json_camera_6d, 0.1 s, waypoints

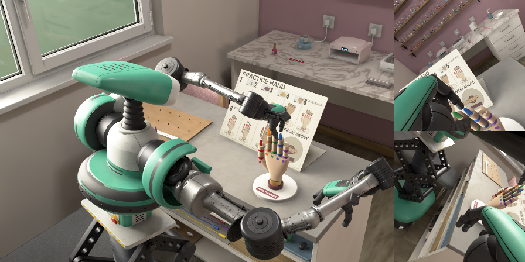R 378 239 1221, 6 84 53, -70 -35 62, 65, tips 15 7 124, 24 87 126, 7 87 125, -10 41 66, -21 39 60. L 269 2 1444, 20 72 66, -58 63 -51, 7, tips 15 -31 125, 16 -63 126, 6 -44 74, -10 -41 66, -22 -39 59. Base. Camera 1037, -5 -85 -52
{"right": {"position": [0.378, 0.239, 1.221], "rotation": [-0.710, 0.409, -0.573, -0.702, -0.347, 0.622], "gripper": 0.065, "thumb": [0.015, 0.007, 0.124], "index": [0.024, 0.087, 0.126], "middle": [0.007, 0.087, 0.125], "ring": [-0.010, 0.041, 0.066], "little": [-0.021, 0.039, 0.060]}, "left": {"position": [0.269, 0.002, 1.444], "rotation": [0.789, 0.282, -0.546, -0.580, 0.634, -0.512], "gripper": 0.007, "thumb": [0.015, -0.031, 0.125], "index": [0.016, -0.063, 0.126], "middle": [0.006, -0.044, 0.074], "ring": [-0.010, -0.041, 0.066], "little": [-0.022, -0.039, 0.059]}, "base": [0.000, 0.000, 0.000]}

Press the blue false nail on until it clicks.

{"right": {"position": [0.378, 0.238, 1.221], "rotation": [-0.705, 0.407, -0.580, -0.707, -0.349, 0.615], "gripper": 0.065, "thumb": [0.015, 0.007, 0.124], "index": [0.024, 0.087, 0.126], "middle": [0.007, 0.088, 0.125], "ring": [-0.010, 0.041, 0.065], "little": [-0.022, 0.040, 0.058]}, "left": {"position": [0.269, 0.004, 1.445], "rotation": [0.789, 0.282, -0.545, -0.580, 0.634, -0.512], "gripper": 0.007, "thumb": [0.015, -0.031, 0.125], "index": [0.016, -0.063, 0.126], "middle": [0.006, -0.043, 0.074], "ring": [-0.010, -0.041, 0.065], "little": [-0.021, -0.039, 0.059]}, "base": [0.000, 0.000, 0.000]}
